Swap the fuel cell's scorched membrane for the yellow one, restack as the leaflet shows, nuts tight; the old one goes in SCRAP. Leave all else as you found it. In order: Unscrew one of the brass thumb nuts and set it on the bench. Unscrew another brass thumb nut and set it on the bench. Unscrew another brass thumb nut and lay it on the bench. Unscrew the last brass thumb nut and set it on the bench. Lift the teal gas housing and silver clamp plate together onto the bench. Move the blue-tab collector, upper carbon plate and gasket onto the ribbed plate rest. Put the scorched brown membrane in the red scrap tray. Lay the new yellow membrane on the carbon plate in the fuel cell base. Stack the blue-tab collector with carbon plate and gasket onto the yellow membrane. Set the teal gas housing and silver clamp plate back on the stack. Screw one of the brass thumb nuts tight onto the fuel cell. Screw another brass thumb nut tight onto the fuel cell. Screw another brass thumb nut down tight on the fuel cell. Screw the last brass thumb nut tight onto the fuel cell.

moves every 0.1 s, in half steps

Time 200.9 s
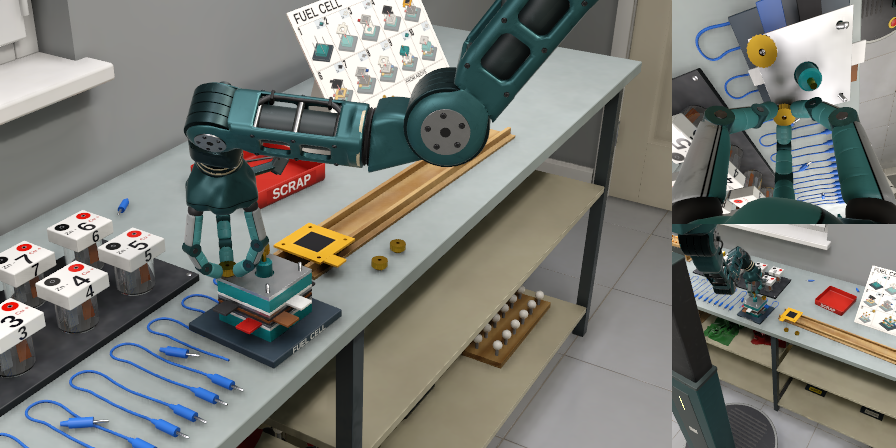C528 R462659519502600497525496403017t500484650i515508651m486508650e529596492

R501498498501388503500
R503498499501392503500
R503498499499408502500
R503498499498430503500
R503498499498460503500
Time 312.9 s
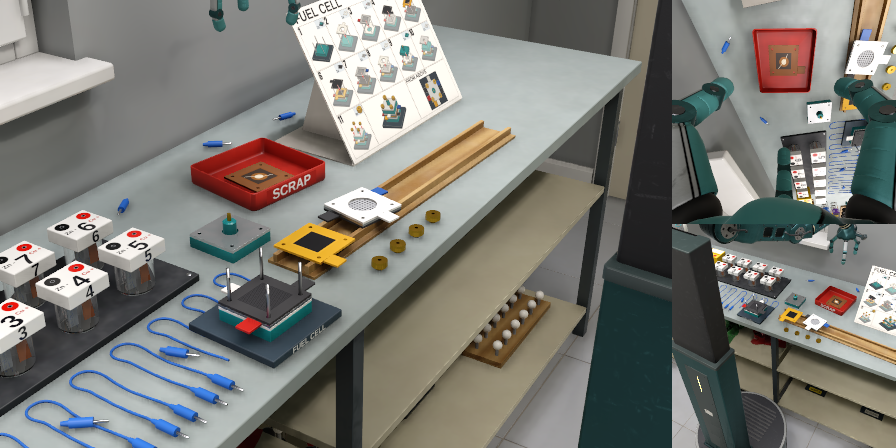C528 R464608635500600500528500404118t500433652i558534652m442533652e507552564

R517536454
R524554435500498500500
R529562426
R532568419500498500500
R531566420500498500500
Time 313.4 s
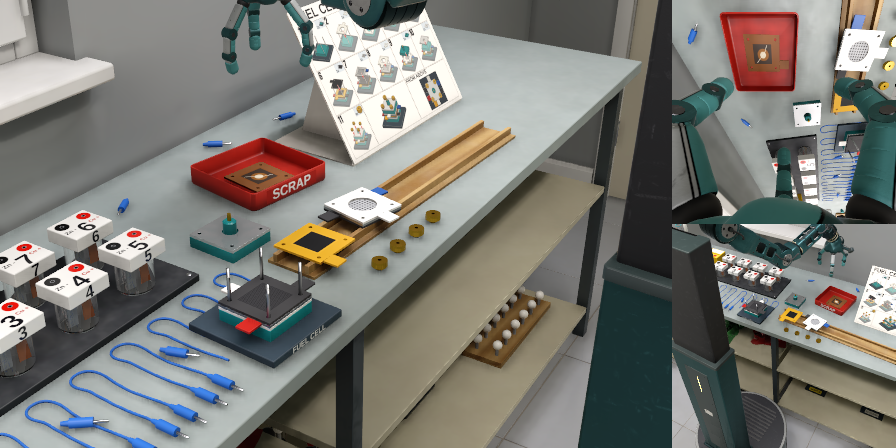C528 R470623618500600501529501404118t500433652i558534652m442533652e515579549

R531566423498498499500
R531568423498498499500
R531568420498498499500
R531568420500498500500
R531568423500496500500
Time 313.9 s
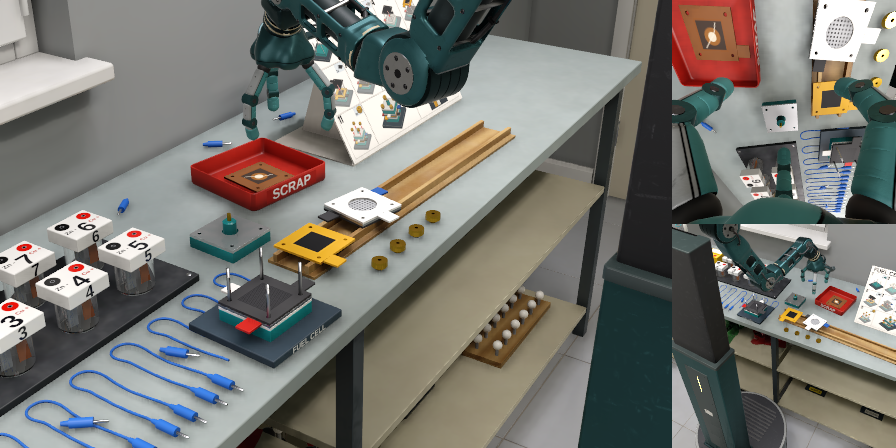C528 R478639598500600500531500405118t500433652i558534652m442533652e527597530

R531568423
R531568420
R530566422500498500500
R531568423
R530566429497498501500
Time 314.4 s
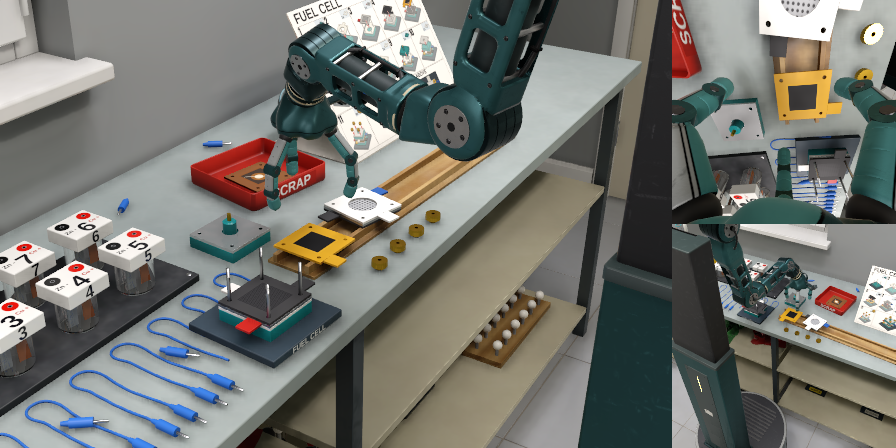C528 R487658577500600501533501406118t500433652i558534652m442533652e541605512

R520562453
R507554481
R500532496
hold
hold
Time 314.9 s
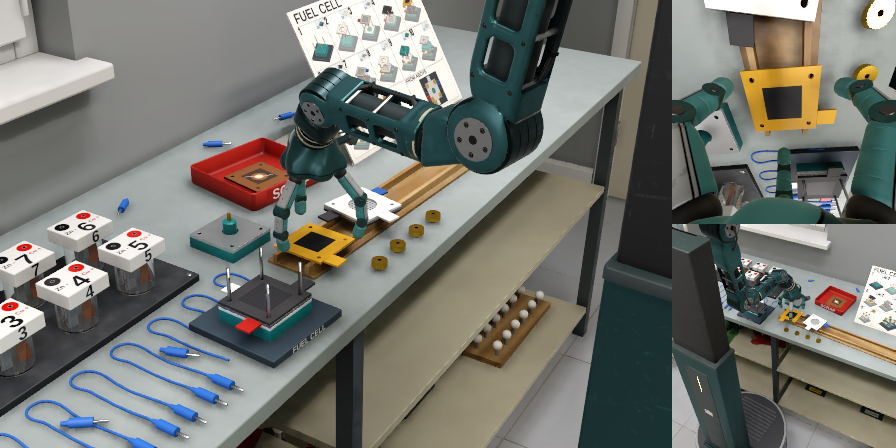C528 R490671568500600500534500406118t500433652i558534652m442533652e545606508

hold
hold
hold
R499516502501498498500
R497530501
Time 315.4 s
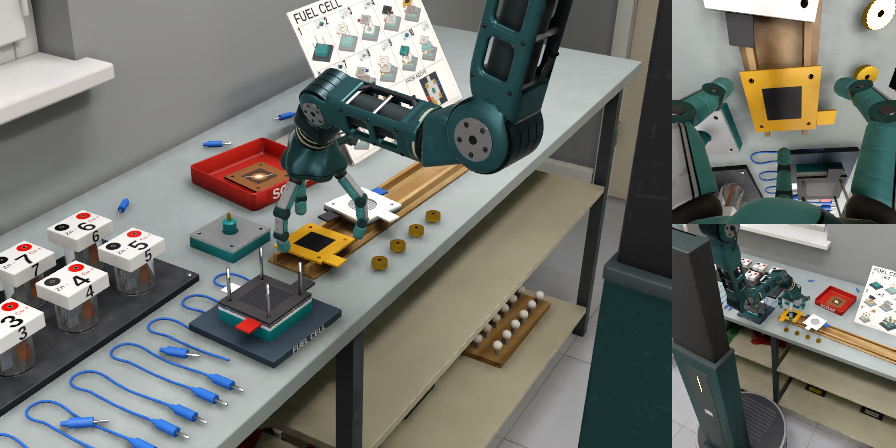C528 R490673568500600500534500406118t500433652i558534652m442533652e544606508

R497530501
R500522500
R500512500
hold
hold
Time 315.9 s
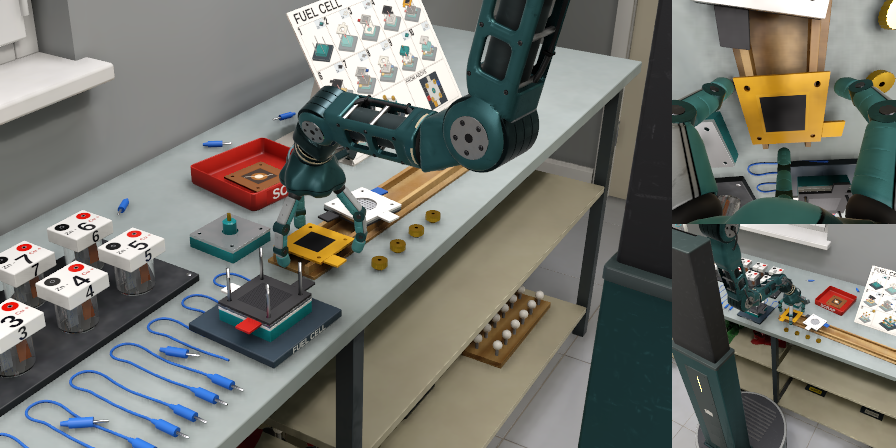C528 R490678568500600500535500406118t500433652i558534652m442533652e544606508

hold
R500500500500498500500t500509500i495497500m505497500
Rt500514500i490494500m510494500
Rt500513500i489494500m511494500
Rt500503500i495497500m510494500
Rt500497500i494497500m502499500
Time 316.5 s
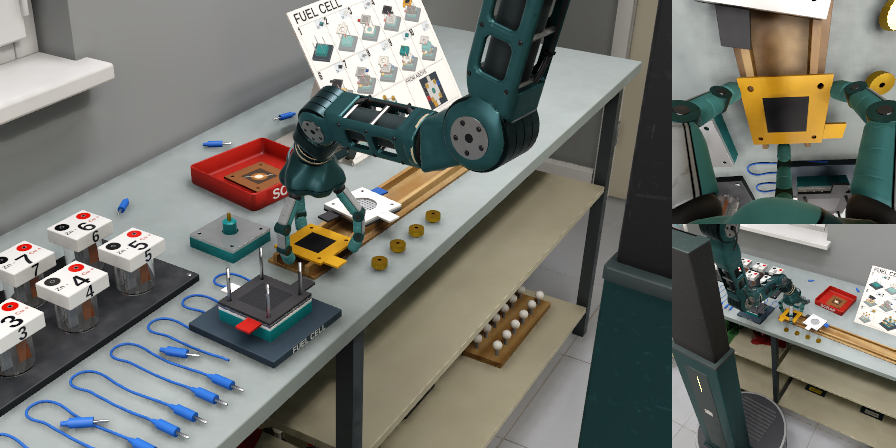C528 R490678568500600500535500406100t500442652i553531652m452528652e544606508

Rt500503500i489493500m506497500
Rt500509500i485491500m509495500
Rt500511500i488493500
Rt500517499i484490498m512493498
Rm511493498
Ri484490498m510493498
Rt500514500i484489499m509493499
